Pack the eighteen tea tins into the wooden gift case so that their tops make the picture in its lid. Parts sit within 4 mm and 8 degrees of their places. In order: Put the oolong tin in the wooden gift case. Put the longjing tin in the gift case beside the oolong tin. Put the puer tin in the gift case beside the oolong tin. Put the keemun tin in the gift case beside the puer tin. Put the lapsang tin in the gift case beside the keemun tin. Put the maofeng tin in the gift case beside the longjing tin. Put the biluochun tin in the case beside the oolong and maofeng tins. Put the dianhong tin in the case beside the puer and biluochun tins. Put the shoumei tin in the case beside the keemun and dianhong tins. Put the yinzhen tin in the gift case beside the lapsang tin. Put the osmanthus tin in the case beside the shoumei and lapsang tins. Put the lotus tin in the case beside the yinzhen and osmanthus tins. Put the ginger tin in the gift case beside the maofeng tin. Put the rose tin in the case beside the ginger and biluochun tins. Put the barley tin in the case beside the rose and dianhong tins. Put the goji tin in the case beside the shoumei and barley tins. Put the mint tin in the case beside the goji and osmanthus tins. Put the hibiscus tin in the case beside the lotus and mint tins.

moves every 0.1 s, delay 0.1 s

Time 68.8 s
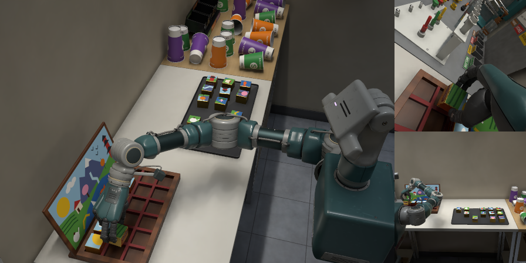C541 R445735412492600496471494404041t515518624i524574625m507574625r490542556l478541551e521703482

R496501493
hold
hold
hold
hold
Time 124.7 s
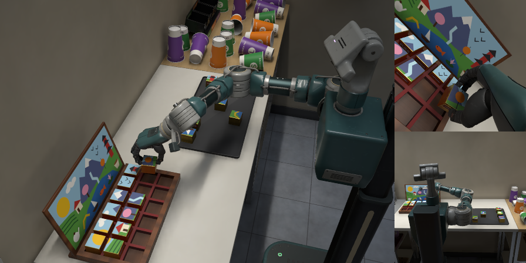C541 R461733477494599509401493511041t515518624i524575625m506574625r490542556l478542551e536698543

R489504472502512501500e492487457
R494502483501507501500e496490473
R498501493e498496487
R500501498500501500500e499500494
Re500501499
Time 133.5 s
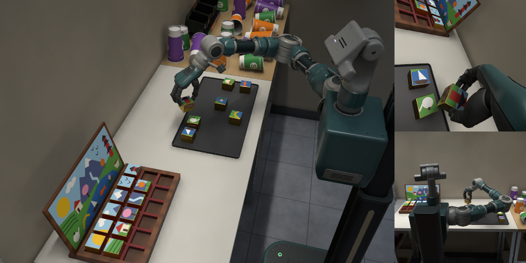C541 R490730552497600502414498450041t515518624i524575625m506575625r490541557l478541551e586697594

R471501425500477503500
R472504424500477502500
R472505425500477502500e448507457
R472505425499477502500e448505450
R473505428499478503500e455505448
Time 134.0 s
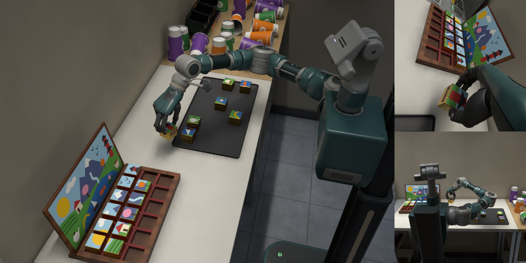C541 R475732515494600500441496420041t515518624i524575625m506575625r490542556l478542551e559699577

R476506434499480502500e459504445
R480505445500483502500
R485505457500487502500
R490503471500491502500
R495502482499495501500
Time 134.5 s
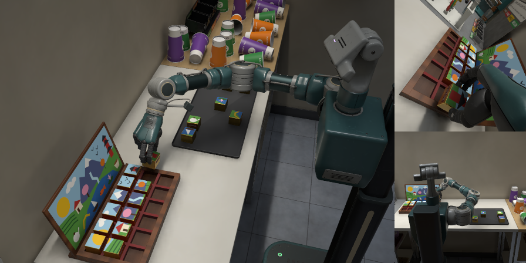C541 R462735483492600496472494404041t515518624i524575625m506575625r490542556l478542550e539701549

R498500491
R500500496500499500500
hold
hold
hold
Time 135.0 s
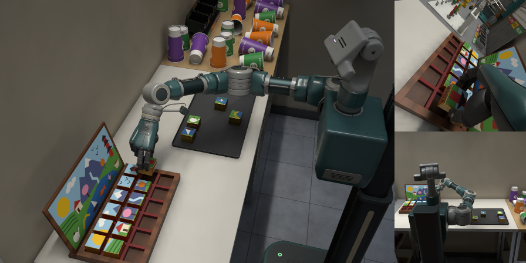C541 R461735480492600495476493403041t515518624i524575625m506575625r490542556l478542550e538701547

R500509500
R500518500500501501500
R501522499
R502516499
R504511500
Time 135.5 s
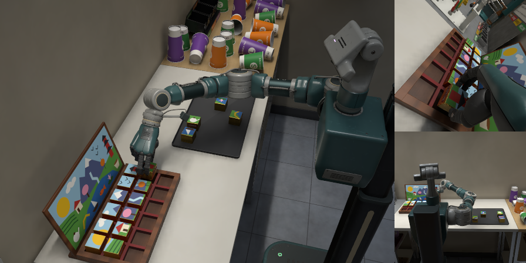C541 R461741480491599495475493404041t515518624i524575625m506575625r490542556l478542550e538704547

R504507501
R504504501
R502504500500500499500
R499505500499500496500
R497506499499499494500
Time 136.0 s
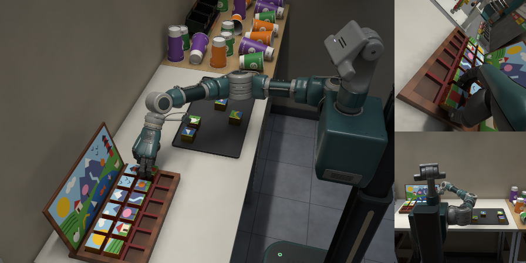C541 R462745481492599495475493404041t515518624i524575625m506575625r490542556l478542550e539707548

R498504499499499495500
hold
hold
hold
hold
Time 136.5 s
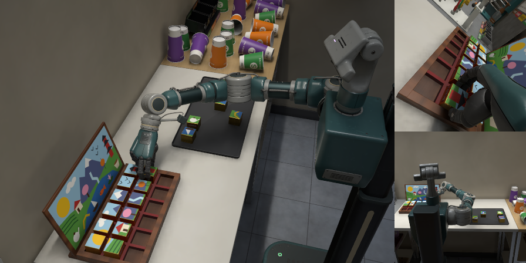C541 R461746481497600493475493403041t515519624i524575625m506575626r490542556l478542550e538707545

R500501499500500499500t501508499i499496500m500495499r500501500
R500503499499500498500t500503500i500499500m500498500
R500502500t500499500i500501500m500501500r500499500
R501499501500500499500t500499500i500501500m500501500r500499500
R502491501t500498500i500502500m500502500e499492501
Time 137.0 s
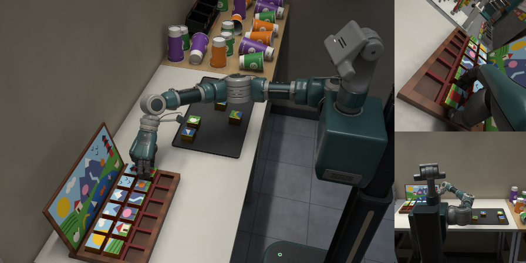C541 R461747481499600492475492403044t515517624i524577625m506577626r490542556l478542550e538707544

R502482502500501500500t500498500i500502500m500502500
R505472510500505500500t500498500
R510468520501509500500m500502500r500500502l500499501
R517475537501515500500l501497503
R523486550501521500500r500499506l500499504e533494557
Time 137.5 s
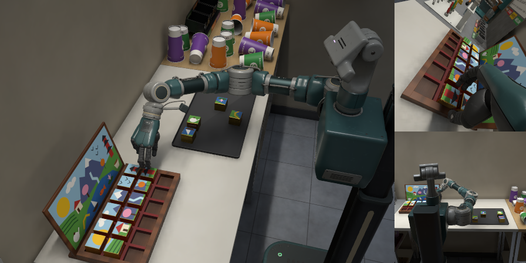C541 R464736487499600493467493406049t515515624i524579625m506579626r490541557l478541551e539702550

R528495561501526499500m500500499r500499504l500499503e541495561
R530497566501528499500l501499506e549495559
R531499567501529499500r500500502e551495552
R531500567501529498500e554494546
R531500567501529498500r500500502e553495538
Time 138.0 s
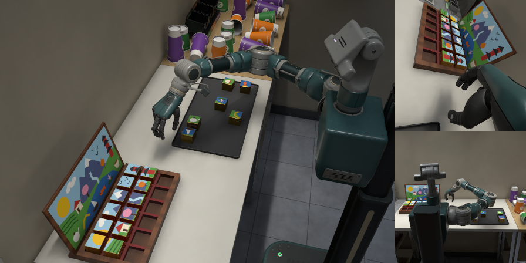C541 R478734519497600497428495431049t515515624i524579625m506579625r490540563l479539559e561699579

R530499568501529498500r500500502e553495532
R531499568501529498500r500500502e553493527
R531500569501529498500r500500502
R530499569501529498500
R530499568500529497500
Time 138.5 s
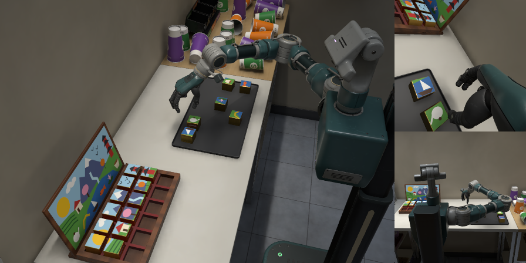C541 R493734554498600499403498475049t515515624i524579625m506580625r490540566l479539559e588696595

R529500564500527497500
R527499559500525498500
R522499549501521499500
R518499539501517499500
R512500526501511499500e513494502
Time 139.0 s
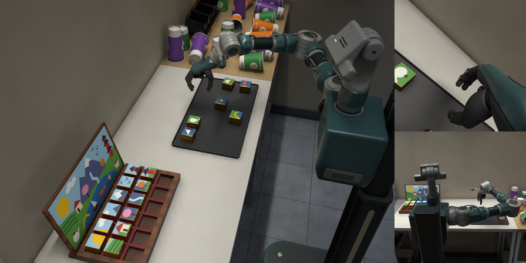C541 R506734583501600499402501518049t515515624i524579625m506580625r490540566l479539559e608695599

R508500516500507499500e509496500
R504499506
hold
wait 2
B500504500
B500515500
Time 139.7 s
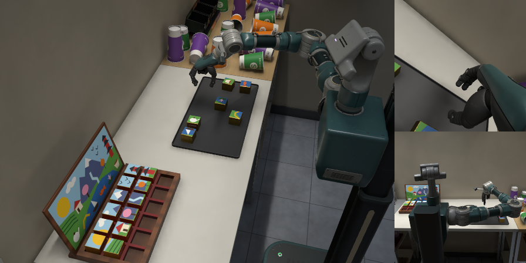C541 R509734590502600499404502526049t515515624i524579625m506580625r490540566l479539559e612694600

R500499498 B500531500
B500547500
R499498495501501500500 B500558500
B500563500
B500561500
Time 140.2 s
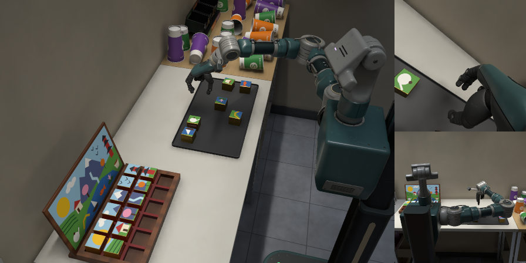C541 R504734574502600499404502527049t515515624i524579625m506580625r490540566l479539559e607694584

B500553499
B500540499
B500523500
hold
hold
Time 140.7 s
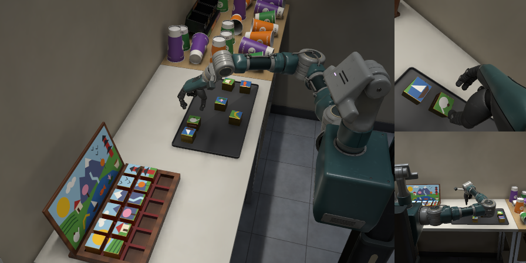C541 R498734550502600500404502527049t515515624i524579625m506580625r490540566l479539559e602694560

hold
hold
hold
hold
R501499498
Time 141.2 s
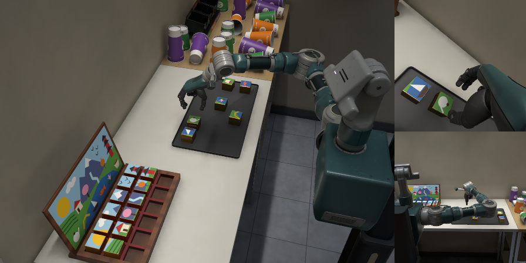C541 R498734551502600500404502527049t515515624i524579625m506580625r490540566l479539559e601694561

hold
hold
hold
R502509499t500498500i500502500m500501500
R502519499t500497500i500503500m500502500
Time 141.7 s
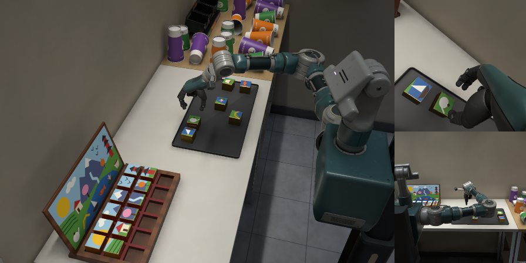C541 R498734551502600500404502527049t515515624i524579625m506580625r490540566l479539559e601694561

R503524500
R503522499500499500500
R503520499
R502518499
R501515499
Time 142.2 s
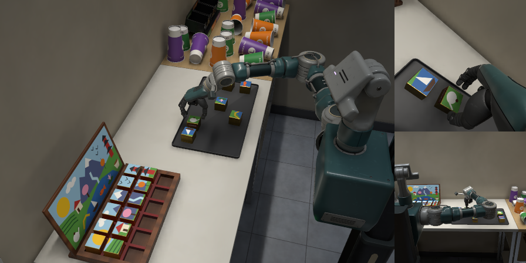C541 R499746551502600500404502526054t515512624i524582625m506581625r490540566l479539559e603696561

R500511499
R500506499
hold
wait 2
R500500498t500506500i500495500m500495500
R500502498
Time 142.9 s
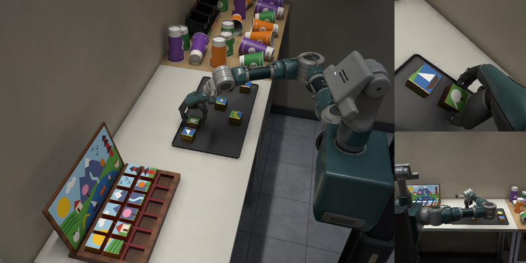C541 R499750551502600499404502527054t515512624i524582625m506581625r490540566l479539559e603697561

Ri500495500m500495500
Rt500504500i500495500m500496500
Rt500499500i500495500m500499500
R500497499t500502500i499499500
R501489499t501507499i499499499m500498499r500500499l500501499
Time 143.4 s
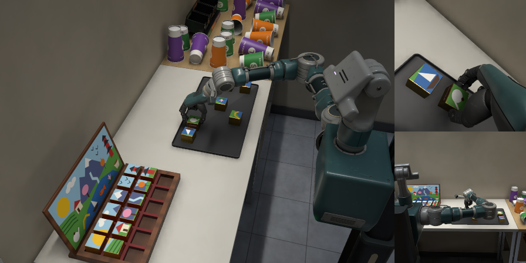C541 R499750551502600499404502527044t515517624i524575625m506576625r490540566l479539559e603697561

R500479498t501513498i499497499m500496499r500500497l500500497
R499466491501498500500i500495499m500495499
R496458482501495500500i500494499m500494499r500500497l501500497
R491459466501490501500r500500497
R487467451501485501500l501501498e478493499
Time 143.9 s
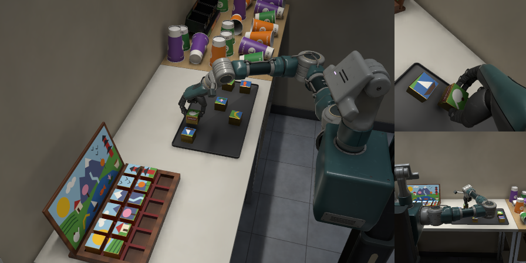C541 R498739548502600500403502524042t515519624i524576625m507575625r490540563l479539556e601695561

R483481436501481501500r500500497l500500498e471495497
R480492427501478501500
R479499423501476501500i499494500r499500497l500500498
R479500422501476501500
R480499422501476502500e452501484
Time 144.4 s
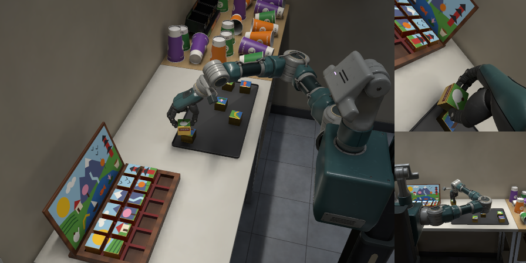C541 R489730518500600502400500491041t515519624i524575625m507575625r490540559l479539553e585694558

R480499422500476502500r500501499l500501499
R480499423500476502500
R480500422500476502500
R480501422500476502500i500494499r500501499l500501499e450504466
R479501423500477502500e451502461
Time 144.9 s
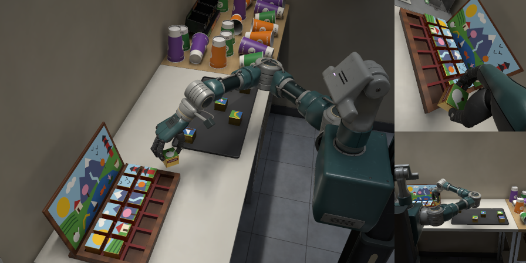C541 R478730480496600503413498451041t515519624i524575626m507575625r490541557l478540552e559695547

R479502423500477502500e452503455
R480504423500477503500r500502499e456506452
R480505423499476503500e459506447
R480506425499476502500
R481506428499478502500
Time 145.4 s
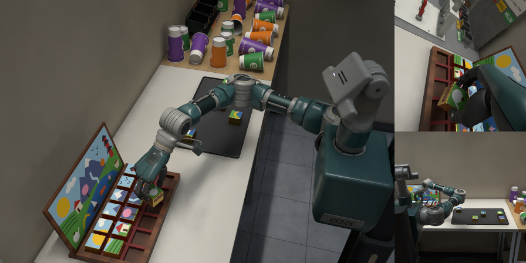C541 R467732442493600500440496420041t515518624i524575625m507575625r490543556l478541551e535697524

R483507433499480502500
R486506444499483502500
R488505456500486502500
R492504471500491502500e492497467
R496503482500495501500e496495480
